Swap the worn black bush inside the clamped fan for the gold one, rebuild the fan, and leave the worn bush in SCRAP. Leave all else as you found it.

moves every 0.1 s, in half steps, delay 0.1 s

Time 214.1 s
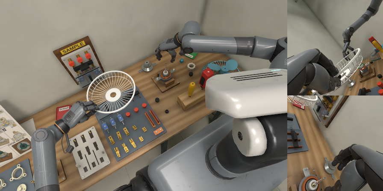C560 R512685415500600500409500542052t517513623i527581625m506581625r487541566e614629364 L430676335543573553454568443000t517458623i524446624m506449624r486457557e428659217

R470540575e438528527
R461544567e430528525
R446546554e421532522
R431548541
R420550530
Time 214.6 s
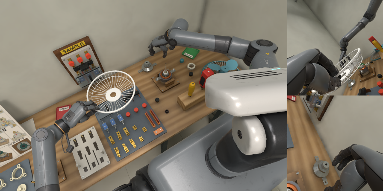C560 R501697433500600499409501542052t517513623i527581625m506581625r487541567e596636371 L430676336543573553454568443000t517458623i524446624m506449624r486457557e428659217

R419550520
R437552513
R458548507
R482530503
R496508500
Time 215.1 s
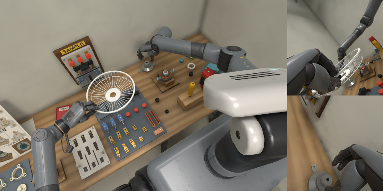C560 R484710437500600499409501542052t517513623i527581625m506581625r487541567e573644372 L429676336543573553454568443000t517458623i524446624m506449624r486457557e428659217

hold
hold
R500518502502502500500t500503500i500497500m500497500
R500536502502506500500t500509500i499492500m500491500
R500542500500508500500t500512500i499488500m500488500
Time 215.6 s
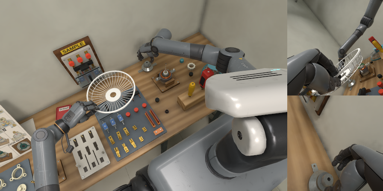C560 R484713438500600500410500543049t517514623i527580625m506579625r487541567e572645371 L429676336543573553454568443000t517458623i524446624m506449624r486457557e428659217

R500536502500506500500t500511500i499488500m500488500
R502522502t500509500i499489500m500489500
Rt500502501i499494500m500494500
Rt500500499i500498499m500499499
Rt501506498i500496498m500498498r500500498
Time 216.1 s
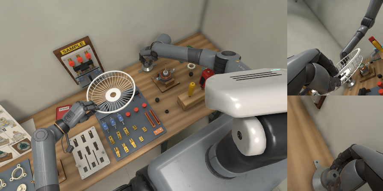C560 R484719438500600500411500546024t516524624i525566625m506565625r487541567e569648369 L430676335543573553454568443000t517458623i524446624m506449624r486457557e428659217

Rt502513497i500494498m500496498r500500497
Rt502514497i499493498m500495498
R500496500t501515496i499492498m500494498r500500497
R500478500i499491498r500500497
R500454500t501509498i499493499m500496499
